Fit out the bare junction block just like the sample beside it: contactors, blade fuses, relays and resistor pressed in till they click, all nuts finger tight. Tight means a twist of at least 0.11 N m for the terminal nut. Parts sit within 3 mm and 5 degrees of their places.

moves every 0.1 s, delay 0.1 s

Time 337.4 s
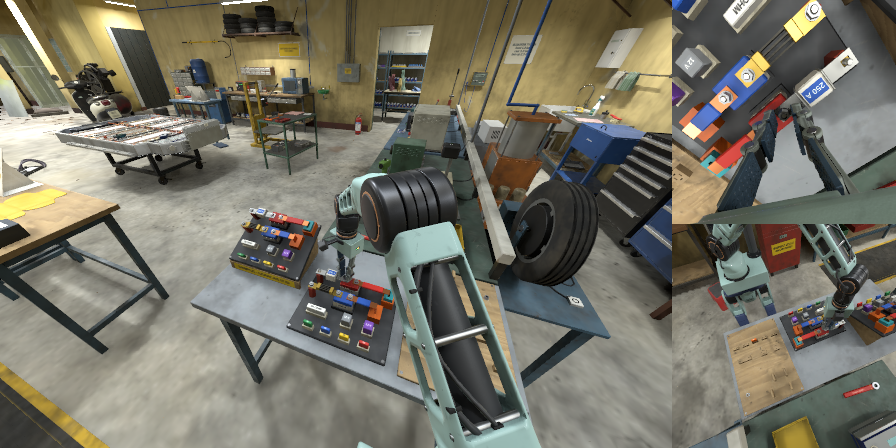C536 R508652383500600501428500569022e521538308

R499500500
hold
hold
hold
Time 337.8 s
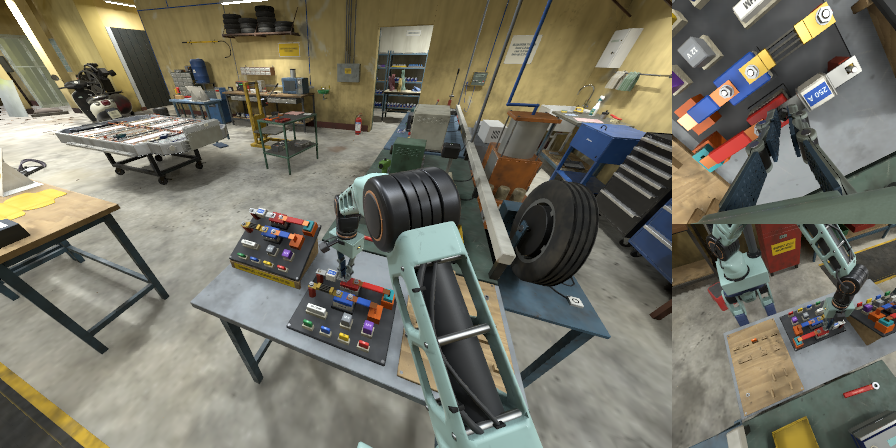C536 R509652383500600501425500566013e522538308

hold
R500500500500513500500e494501499
R500500500500536500500
R500500500500552500500
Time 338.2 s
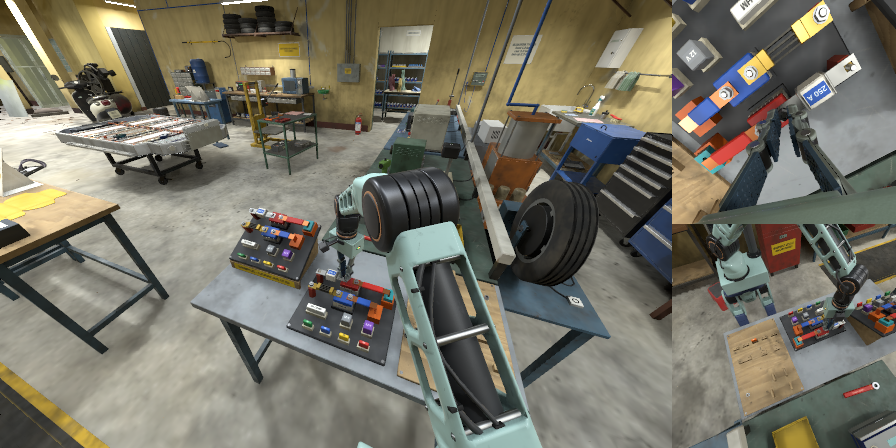C536 R508652383500600501430500572012e521538308

R500500500500558500500e482504496
R500500500500558500500
R500500500500558500500
R500500500500557500500
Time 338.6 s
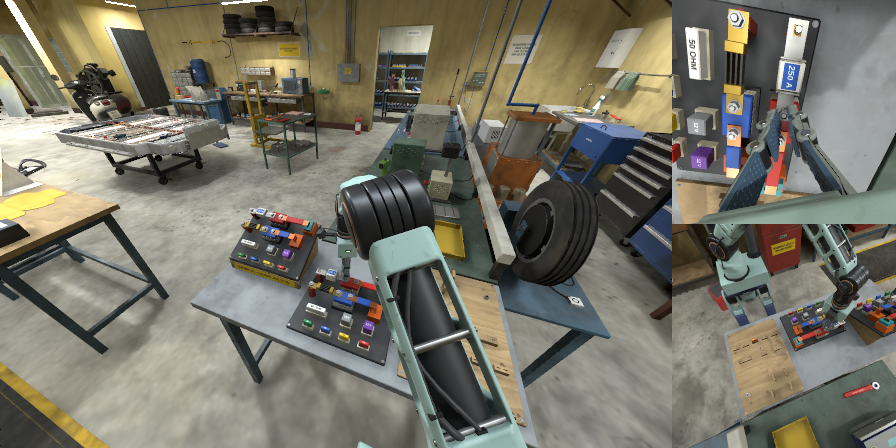C536 R509652383500600500516500599012e513540306

R500500500500558500500e481506497
R500500500500557500500
R500500501500558499500
R500500501500558500500
